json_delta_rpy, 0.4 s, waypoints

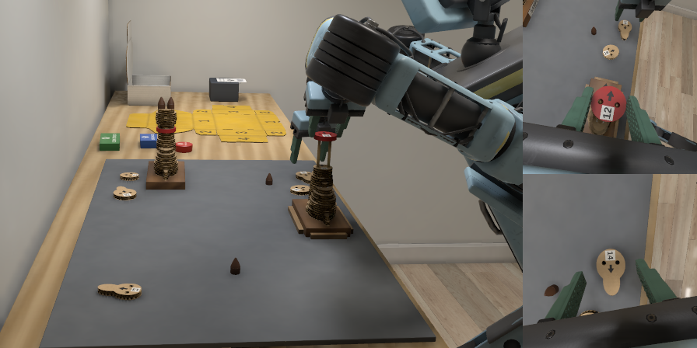R 483 -310 67, 18 -25 -95, -81 -58 0, 67. L 414 -26 204, 21 -59 -78, -94 -34 0, 44. Base. Camera 272 1290 515, 19 -94 -30, -98 -21 4

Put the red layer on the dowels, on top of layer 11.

{"right": {"position": {"x": 0.1, "y": -0.1, "z": -0.1}}, "left": {"position": {"x": 1.0, "y": 0.3, "z": -31.8}, "rotation": {"roll": 0.1, "pitch": 0.0, "yaw": 0.0}, "grip": 0.32}, "base": {"forward": -0.1, "left": -0.1, "turn_left": 0.0}}
